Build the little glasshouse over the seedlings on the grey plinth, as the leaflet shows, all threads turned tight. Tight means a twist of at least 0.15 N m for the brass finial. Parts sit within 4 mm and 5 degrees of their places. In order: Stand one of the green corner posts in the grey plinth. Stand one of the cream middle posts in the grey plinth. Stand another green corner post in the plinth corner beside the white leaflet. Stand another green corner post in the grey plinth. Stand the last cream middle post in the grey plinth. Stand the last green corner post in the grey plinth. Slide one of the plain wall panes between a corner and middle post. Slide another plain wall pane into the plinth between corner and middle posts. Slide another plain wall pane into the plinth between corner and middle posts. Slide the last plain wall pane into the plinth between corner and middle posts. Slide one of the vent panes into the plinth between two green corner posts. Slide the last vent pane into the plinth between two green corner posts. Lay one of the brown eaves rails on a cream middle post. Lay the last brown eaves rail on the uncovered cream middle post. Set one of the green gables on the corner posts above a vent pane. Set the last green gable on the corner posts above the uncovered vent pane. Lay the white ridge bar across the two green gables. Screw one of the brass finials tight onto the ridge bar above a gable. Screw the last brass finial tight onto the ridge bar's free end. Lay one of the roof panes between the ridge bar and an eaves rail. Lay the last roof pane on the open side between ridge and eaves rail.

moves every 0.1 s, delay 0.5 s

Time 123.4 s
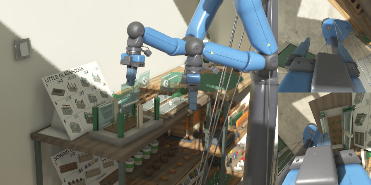C516 R495628699490599486418500558003e563594752 L557638663500600500507500600094e634593678

R500505500
R500505500
R500505500
R500505500
hold
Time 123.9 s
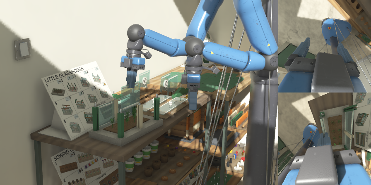C516 R495631699490599486418500558003e563594752 L557638663500600500507500600094e634593678

hold
hold
R501507500
R501516500
R501525500
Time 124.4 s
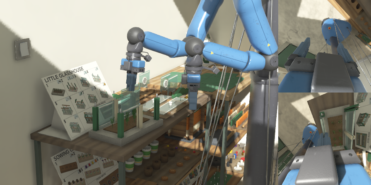C516 R495634699490599486418500558003e564594753 L557638663500600500507500600094e634593678

R500531500
R500533500
R500532500
R500527500
R501521500
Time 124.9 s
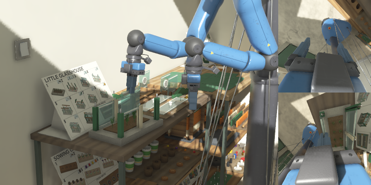C516 R495637699490599486418500558003e565595753 L557638663500600500507500600094e634593678

R501514500
R500510500
R500505500
hold
hold
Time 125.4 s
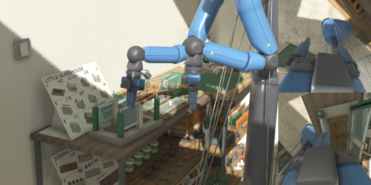C516 R495655699490599486418500558003e566596754 L557638663500600500507500600094e634593678

R500500500500500500513
hold
hold
hold
hold
hold
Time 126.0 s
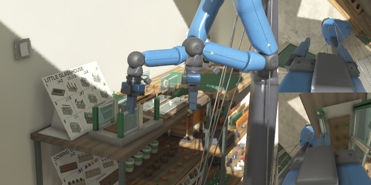C516 R495659699490598486418500558003e566596754 L557638663500600500507500600094e634593678

R500493500
R500481500
R501475503
R503477508
R508483521500500500504
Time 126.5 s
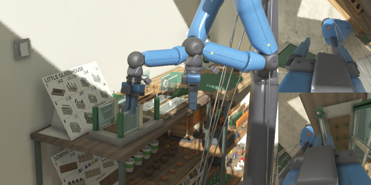C516 R495659699490599486418500558016e566596754 L557638663500600500507500600094e634593678

R513488538
R517492552499499500500
R520495559
R521497562499499501500
R521499562499499501500
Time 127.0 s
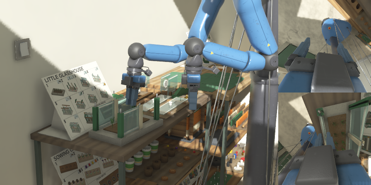C516 R496649702490598486418500558016e567596755 L557638663500600500507500600094e634593678

R521500562499499501500
R521500561499499501500
R521500561500499501500
R521500562500499501500
R521500562499499501500
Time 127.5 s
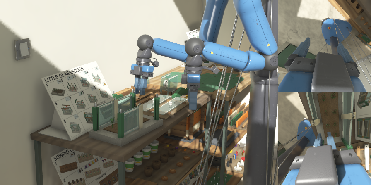C516 R506645732489598483417500556020e583603770 L557638663500600500507500600094e634593678

R521501562499499502500
R521501562499498502500
R521501562
R521502562499499501500
R521502562499499501500
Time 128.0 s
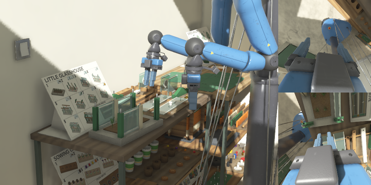C516 R518645769487597480416500554020e604605777 L557638663500600500507500600094e634593678

R521501562500499501500
R521502562500499501500
R520502563500499501500
R520502563502499502500
R521502564503500503500
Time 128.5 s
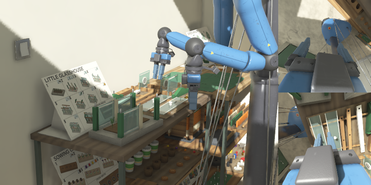C516 R529645799484596476415499552020e606605773 L557638663500600500507500600094e634593678

R521503564503500502500
R521504563
R521505563500499500500
R520506558498498499500
R518508550496498498500
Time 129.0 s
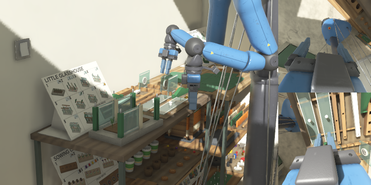C516 R540646833481595476414495551020e596605781 L557638663500600500507500600094e634593678

R513511536496499498500
R507514518
R503512506
R501506501
hold
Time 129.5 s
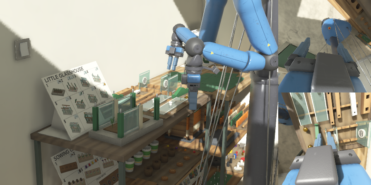C516 R551649865480594474413495549020e589601803 L557638663500600500507500600094e634593678

hold
hold
hold
hold
R500500500
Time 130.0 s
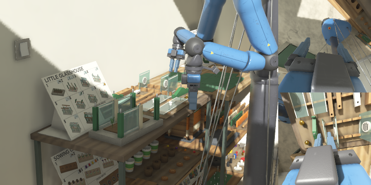C516 R553654873482594471413498549020e587597813 L557638663500600500507500600094e634593678

hold
hold
hold
R500506501500499501500
R500514501
R500518500
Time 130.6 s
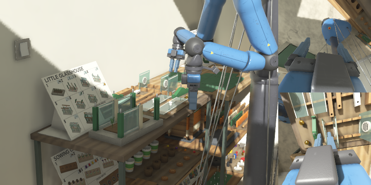C516 R553654873482594471413498549020e587597813 L557638663500600500507500600094e634593678

R500518500
R500513500
R500508500
hold
hold
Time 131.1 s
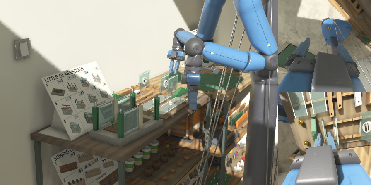C516 R553657873481594471412497548020e587596814 L557638663500600500507500600094e634593678

R501500500501500500480
hold
R500500500500500500500
hold
hold
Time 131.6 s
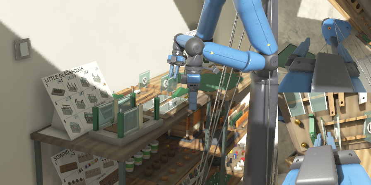C516 R553664873481594471412497548020e587596815 L557638663500600500507500600094e634593678

hold
R500499500
R500494500
R500489500
R500484500
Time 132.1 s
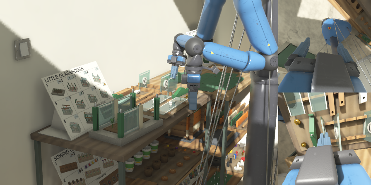C516 R553664873481594471412497548003e587596814 L557638663500600500507500600094e634593678

R500481499
R500485500
R500492500
R500496500
hold
hold
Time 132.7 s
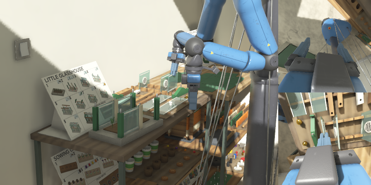C516 R553658873481594472412497548003e587597814 L557638663500600500507500600094e634593678

R494493492
R487485481
R480483466501501501500
R475483454502502502500
R473483447503503502500
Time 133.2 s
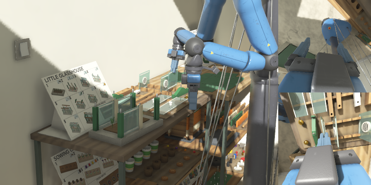C516 R553655873481594471412497548003e587597813 L557638663500600500507500600094e634593678

R474483444503503503500
R476483443501502503500
R477483442500502502500
R478484442499502502500
R479484442498502502500
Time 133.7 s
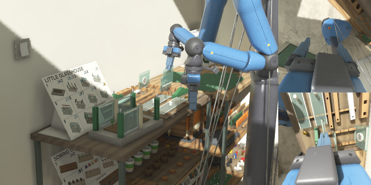C516 R542646854479595476414493550003e589602796 L557638663500600500507500600094e634593678

R481484441497501501500
R482484439496501500500
R483484439496501499500
R484484439496500499500
R486485439497500499500
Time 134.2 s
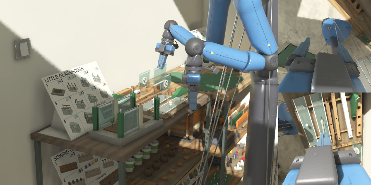C516 R531638825475594478416490553003e595605781 L557638663500600500507500600094e634593678

R487485439497501498500
R488486439497501497500
R488486438
R489487437498500498500
R490488437499501498500
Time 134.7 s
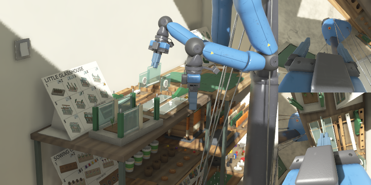C516 R522629792476594474417494555003e602605775 L557638663500600500507500600094e634593678

R492491437499501499500
R494494437
R497498444499501500500
R499503455
R499510473
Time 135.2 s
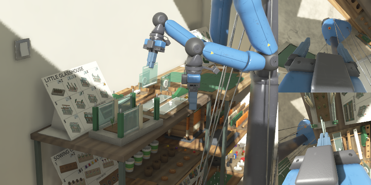C516 R516621758480594473417499556003e599605777 L557638663500600500507500600094e634593678

R499514488
R500510497
hold
hold
hold
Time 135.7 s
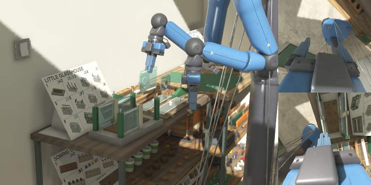C516 R514621729480594473418499558003e590605774 L557638663500600500507500600094e634593678

hold
hold
R499500500
hold
R500499500
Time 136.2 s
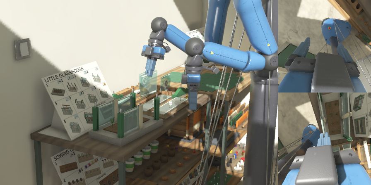C516 R514624728480594472418499558003e591605774 L557638663500600500507500600094e634593678

hold
R500500499
hold
R500501500
R501503500499500499500
R502505500
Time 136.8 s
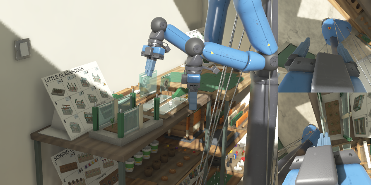C516 R514624727480594472418499558003e591605774 L557638663500600500507500600094e634593678

R501505500
R500505500
R500505500
R500505500
R500505500
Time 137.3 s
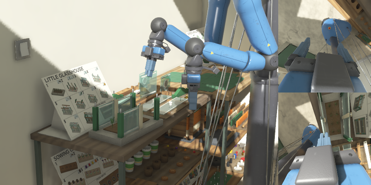C516 R514625727480594472418500558003e591605774 L557638663500600500507500600094e634593678

R500505500
R501505500
R501505500
R500504500
R500504500
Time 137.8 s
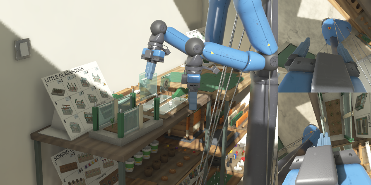C516 R514628727481594472418501558003e592605774 L557638663500600500507500600094e634593678

R500505500
R500505500
R500505500
R500504500
hold
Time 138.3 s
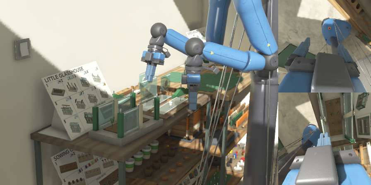C516 R515631727481594472418501558003e593605775 L557638663500600500507500600094e634593678

hold
hold
R500507500
R500516500
R500525500
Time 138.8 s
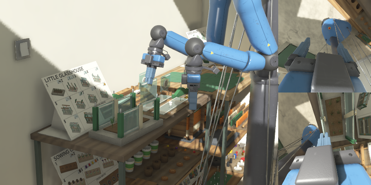C516 R515633727481594472418501558003e594605775 L557638663500600500507500600094e634593678

R501531500
R501533500
R500532500
R500527500
R501521500
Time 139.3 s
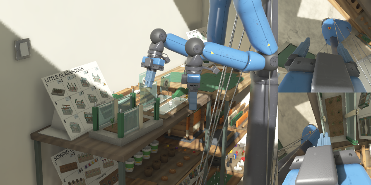C516 R514638727481594472418501558003e595605776 L557638663500600500507500600094e634593678

R501515500
R500509500
R500504500
hold
hold
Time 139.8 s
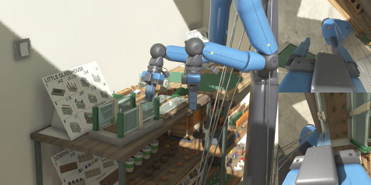C516 R515656727480594472418500558003e599605777 L557638663500600500507500600094e634593678

R501501500500499500513
hold
R500501500500500500500
hold
hold
hold
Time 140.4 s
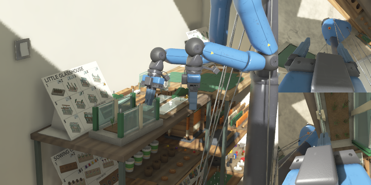C516 R515658727480594472418500558003e599605777 L557638663500600500507500600094e634593678

R500493500
R500481500
R500474503
R499476509
R499482522500500500504
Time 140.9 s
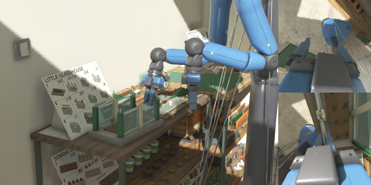C516 R515659727480594472418500557016e599605777 L557638663500600500507500600094e634593678

R498488541499499500500
R499492555499499501500
R501495562499499501500
R502497564499499501500
R504498564499499502500
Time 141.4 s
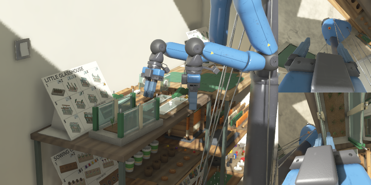C516 R514648730480594472418500557016e599605777 L557638663500600500507500600094e634593678

R505499564499499502500
R506500564499499501500
R507500565499498501500
R508500565499498502500
R509501565
